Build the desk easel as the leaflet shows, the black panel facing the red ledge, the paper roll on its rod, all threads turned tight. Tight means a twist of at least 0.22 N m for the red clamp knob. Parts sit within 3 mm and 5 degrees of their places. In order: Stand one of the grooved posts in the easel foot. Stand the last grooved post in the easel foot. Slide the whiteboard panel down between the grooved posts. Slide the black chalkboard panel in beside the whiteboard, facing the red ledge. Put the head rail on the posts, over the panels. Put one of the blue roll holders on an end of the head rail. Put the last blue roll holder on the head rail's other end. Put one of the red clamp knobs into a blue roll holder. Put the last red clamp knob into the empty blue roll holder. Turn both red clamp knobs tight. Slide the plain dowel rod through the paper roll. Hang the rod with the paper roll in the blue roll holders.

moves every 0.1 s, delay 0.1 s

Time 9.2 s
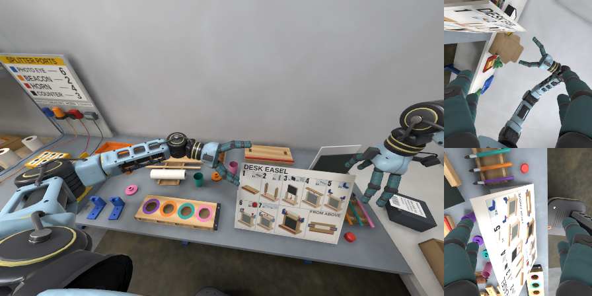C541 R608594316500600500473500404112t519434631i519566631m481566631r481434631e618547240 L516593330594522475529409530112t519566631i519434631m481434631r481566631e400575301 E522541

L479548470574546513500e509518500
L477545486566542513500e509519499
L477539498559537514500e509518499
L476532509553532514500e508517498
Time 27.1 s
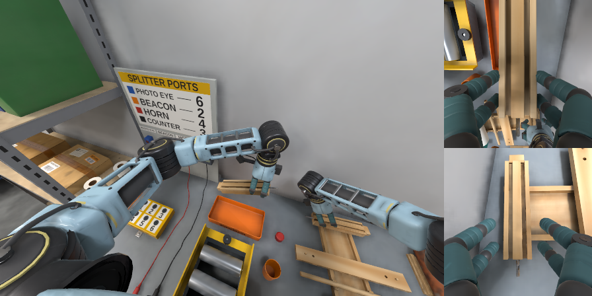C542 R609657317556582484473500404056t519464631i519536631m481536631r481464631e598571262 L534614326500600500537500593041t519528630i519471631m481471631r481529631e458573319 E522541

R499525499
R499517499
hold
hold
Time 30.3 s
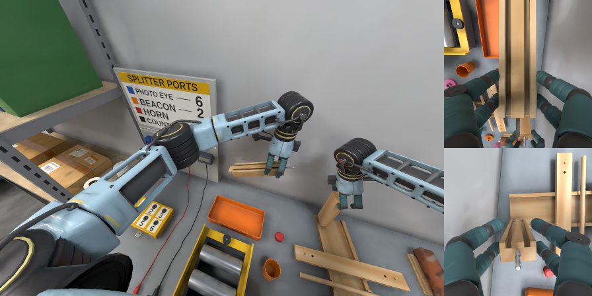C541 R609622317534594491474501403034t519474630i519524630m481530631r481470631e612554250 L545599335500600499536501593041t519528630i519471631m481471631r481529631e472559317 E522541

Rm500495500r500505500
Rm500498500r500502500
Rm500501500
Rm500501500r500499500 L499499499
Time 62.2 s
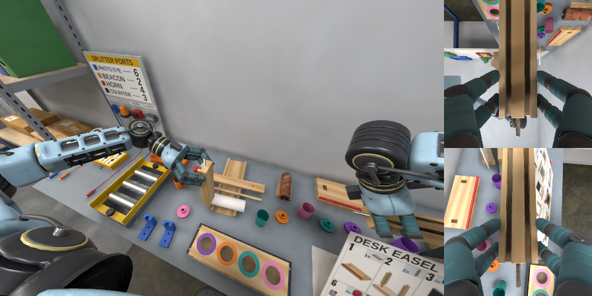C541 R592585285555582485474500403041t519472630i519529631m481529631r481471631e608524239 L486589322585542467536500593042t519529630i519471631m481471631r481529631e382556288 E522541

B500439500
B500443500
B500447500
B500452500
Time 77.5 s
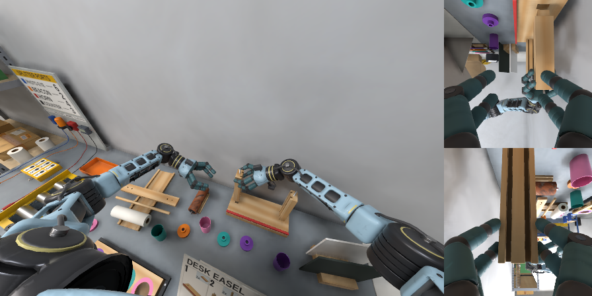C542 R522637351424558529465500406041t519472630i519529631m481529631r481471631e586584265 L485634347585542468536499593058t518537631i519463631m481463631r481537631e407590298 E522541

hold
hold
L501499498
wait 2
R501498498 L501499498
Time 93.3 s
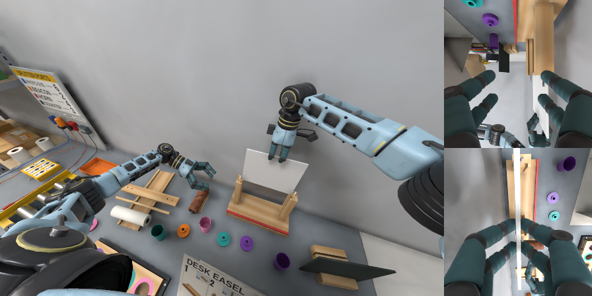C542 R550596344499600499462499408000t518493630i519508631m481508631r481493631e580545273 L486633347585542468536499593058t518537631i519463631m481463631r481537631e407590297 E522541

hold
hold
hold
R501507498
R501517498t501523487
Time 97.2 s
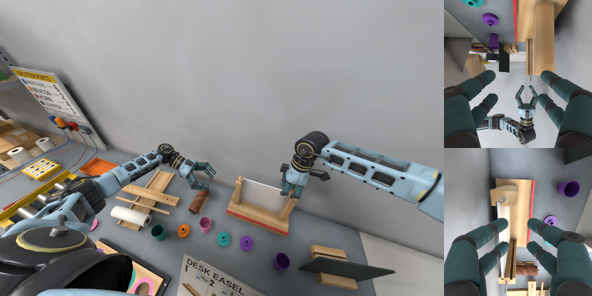C541 R565623325500600501468501405024t519480631i519520631m481521631r481480631e601554262 L485634347585542467536499593058t518537631i519463631m481463631r481537631e407590298 E522541

R553503432499494500500
R553504431499494500500
R553505431499494500500
R553506432499494500500
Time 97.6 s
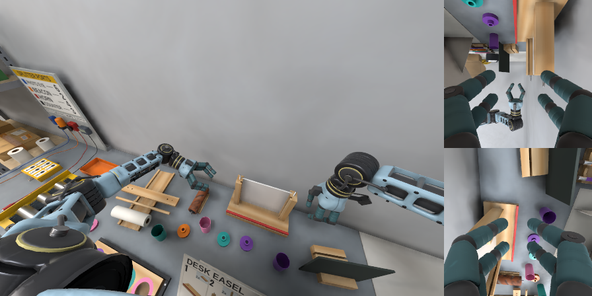C541 R582624304500600501474501403024t519480631i519520631m481521631r481480631e618553241 L485634347585542467536499593058t518537631i519463631m481463631r481537631e407590298 E522541

R552513433499494500500
R550520436499494499500
R542523446499495499500
R532523458
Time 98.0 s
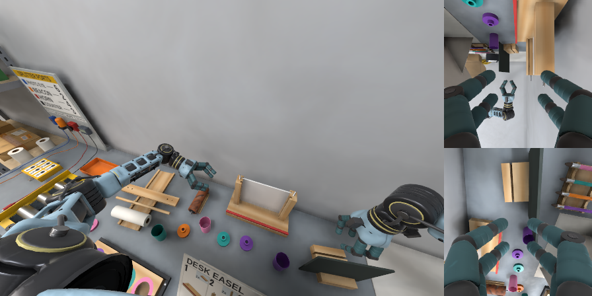C541 R598628284499600501480501402024t519480631i519520631m481521631r481480631e625555217 L485634347585542467536499593058t518537631i519463631m481463631r481537631e407590298 E522541

R520516474499498500500
hold
hold
hold
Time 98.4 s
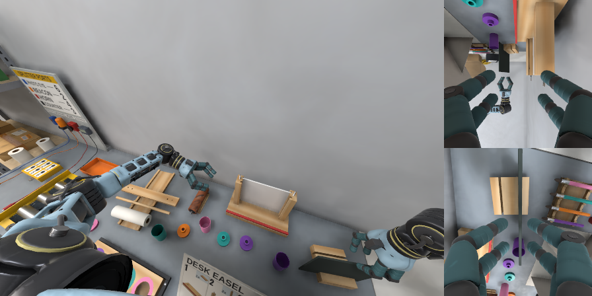C541 R605633276499600500483500402024t519480631i519520631m481521631r481480631e625557205 L485634347585542468536499593058t518537631i519463631m481463631r481537631e407590298 E522541

hold
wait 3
R498499500
hold
hold
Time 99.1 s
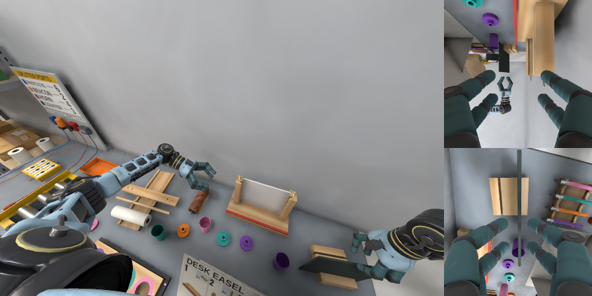C541 R605633276499600500483500401024t519480631i519520631m481521631r481480631e625557205 L485634347585542468536499593058t518537631i519463631m481463631r481537631e407590298 E522541

hold
hold
R499508497
R499517495500500499500
R499526495
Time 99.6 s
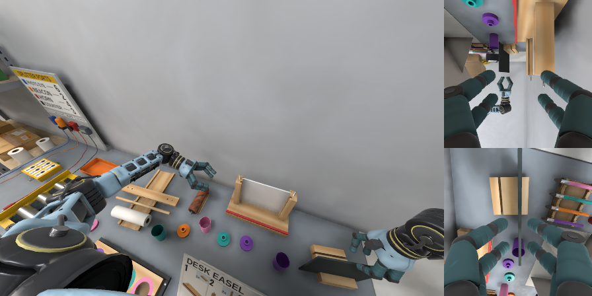C541 R605633276499600500483500401024t519480631i519520631m481521631r481480631e625557205 L485634347585542468536499593058t518537631i519463631m481463631r481537631e407590298 E522541

R499528496
R500524498
R500517499
hold
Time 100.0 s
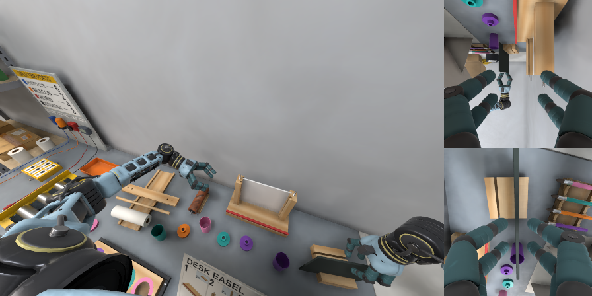C541 R604642275500600500483500401024t519480631i519520631m481521631r481480631e625559207 L485634347585542468536499593058t518537631i519463631m481463631r481537631e407590298 E522541

hold
R500501499
hold
hold
hold
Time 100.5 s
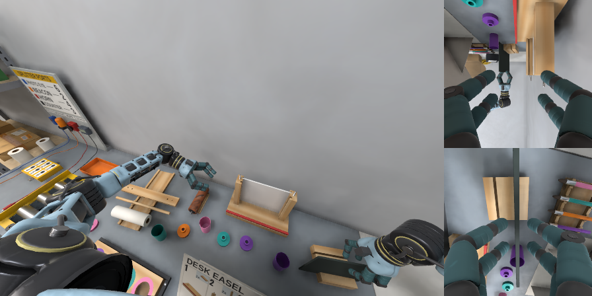C541 R604644275500600500483500401024t519480631i519520631m481521631r481480631e625559207 L485634347585542468536499593058t518537631i519463631m481463631r481537631e407590298 E522541

Rt499504500i500495500m500495500r500505500
hold
Rt500504500i500495500m500495500r500505500
Rt500504500i500495500m500495500r500505500
Rt500504500i500495500m500495500r500505500
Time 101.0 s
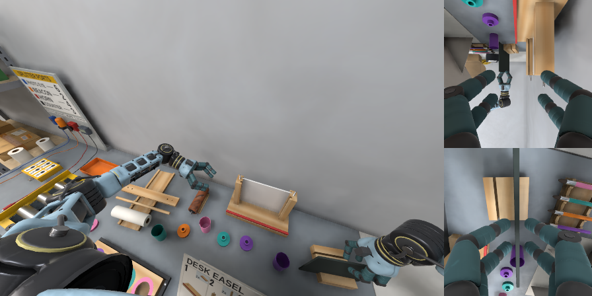C541 R604644275500600500483500401016t518483631i519516631m481516631r481484631e625559207 L485634347585542468536499593058t518537631i519463631m481463631r481537631e407590298 E522541

Rt500504500i500495500m500495500r500505500
Rt500504500i500495500m500495500r500505500
Rt500504500i500495500m500495500r500505500
Rt500504500i500495500m500495500r500505500
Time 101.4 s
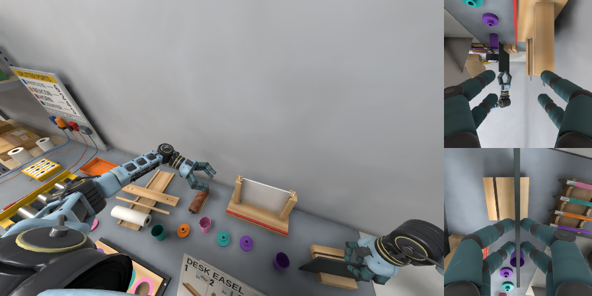C541 R604644275500600500483500401006t519488631i519510631m481511631r481489631e625559207 L485634347585542468536499593058t518537631i519463631m481463631r481537631e407590298 E522541

Rt501500500i500499499m500499499r500502499
Rt500509496i500484492m500484492r500516492
Rt500519489i500471481m500471481r500530481
Rt500525485i500463473m500463473r500537472
Rt500523485i500465473
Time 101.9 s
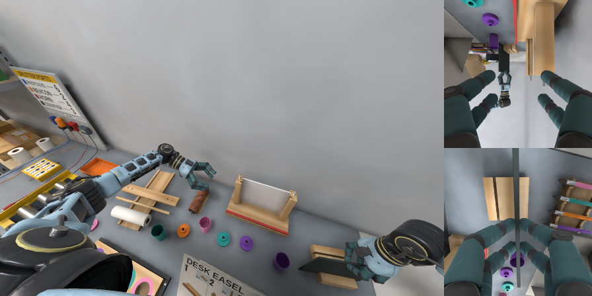C541 R604644275500600500483500401001t519491631i519508631m481508631r481491631e625559207 L485634347585542468536499593058t518537631i519463631m481463631r481537631e407590298 E522541

R499497499t500523486m500465474
R499493499
R499481499
R500464499
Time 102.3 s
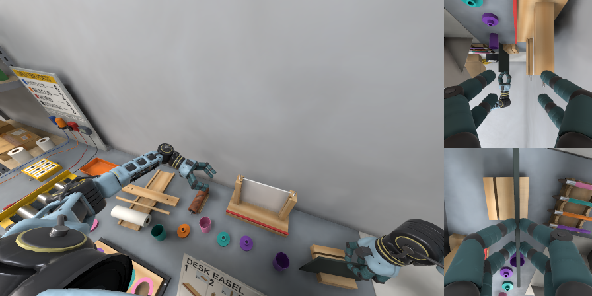C541 R604643275500600500483500401000t519492630i519507630m481508630r481492631e625559207 L485634347585542468536499593058t518537631i519463631m481463631r481537631e407590298 E522541

R498447501
R495436504
R487430511500501500500e501484506 Le500500501
R478428521500502500500e501480522
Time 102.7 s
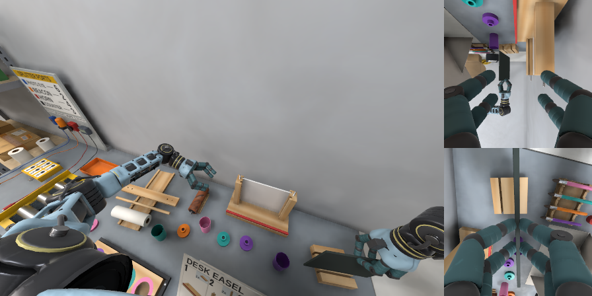C541 R604630275500600500483500402000t519492630i519507630m481508630r481492631e625557204 L485634347585542467536499593058t518537631i519463631m481463631r481537631e407590298 E522541

R471429530500503500500
R465431536499504500500
R461434541499504500500
R458437543500504500500
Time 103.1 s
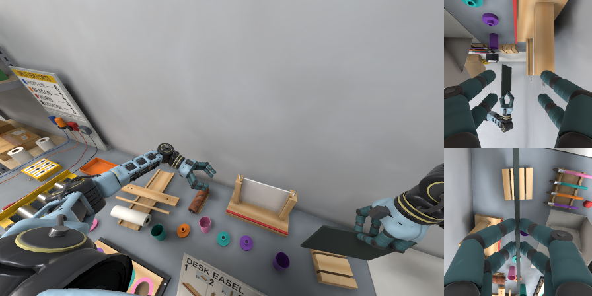C541 R595605285501600500479500402000t519492630i519507630m481508630r481492631e625550213 L485633347585542468536499593058t518537631i519463631m481463631r481537631e407590298 E522541

R455441546500504501500
R452446549500504501500e473468564
R449454552500505501500
R446463555501505500500
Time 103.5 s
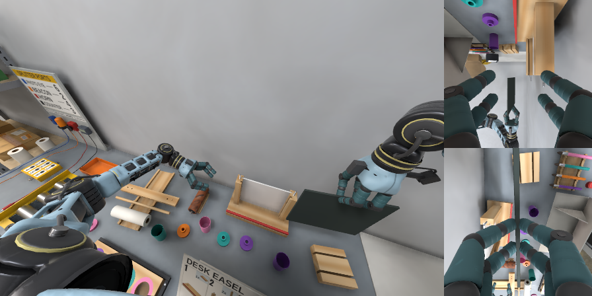C541 R581586301500600499475500403000t519492630i519507630m481508630r481492631e620541232 L485633347585542468536499593058t518537631i519463631m481463631r481537631e407590298 E522541

R444474558501506500500
R442485561501506500500
R441496562501506500500
R442506561501506500500
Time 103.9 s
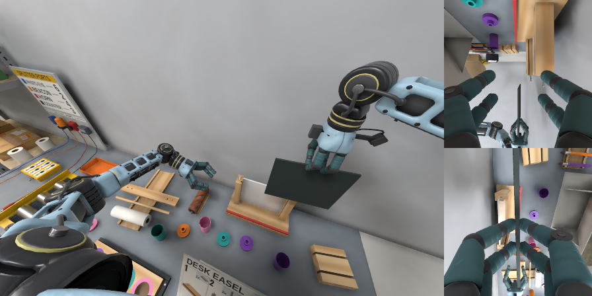C541 R564578320500600499469499405000t519492630i519507630m481507630r481492631e605534253 L485634347585542468536499593058t518537631i519463631m481463631r481537631e407590298 E522541

R450516552502505500500
R464525537
R480528522502502500500
R492525510
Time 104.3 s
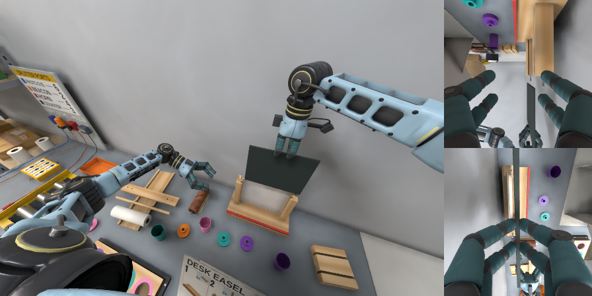C542 R549583336501600499464499407000t519492630i519507630m481508630r481492631e587535268 L486634347585542468536499593058t518537631i519463631m481463631r481537631e407589297 E522541

R499518503
hold
Rt499522487
hold
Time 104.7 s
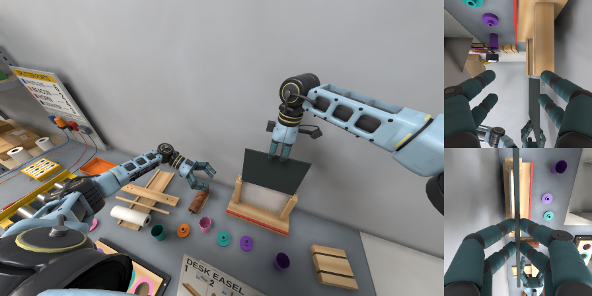C542 R547589338500600500463500407000t519492630i519507630m481508630r481492631e583538271 L485633347585542468536499593058t518537631i519463631m481463631r481537631e407589298 E522541

hold
hold
hold
hold
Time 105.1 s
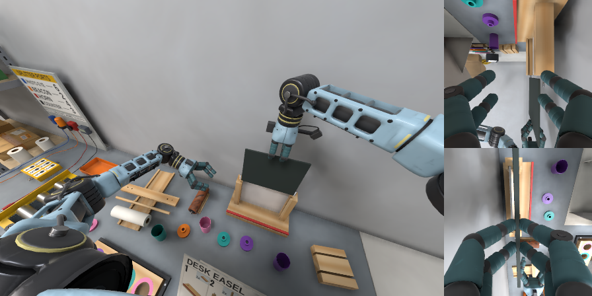C542 R547589338501600500463500407000t518492630i519507630m481508630r481492631e584538271 L486634347585542468536499593058t518537631i519463631m481463631r481537631e407589298 E522541

hold
R502499497
hold
hold
hold
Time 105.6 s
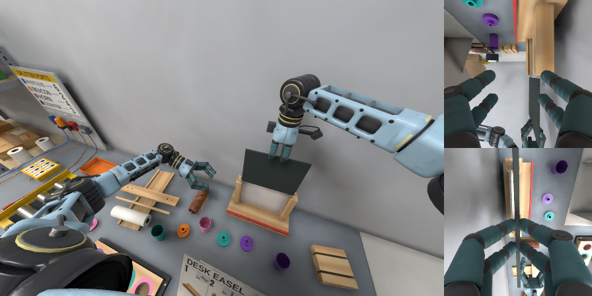C542 R548589338500600500463500407000t518492630i519507630m481508630r481492631e584538271 L486634347585542467536499593058t518537631i519463631m481463631r481537631e407589298 E522541

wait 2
R500499498
R499500498500501501500
R499502498499501502500
R500504498
R500506498
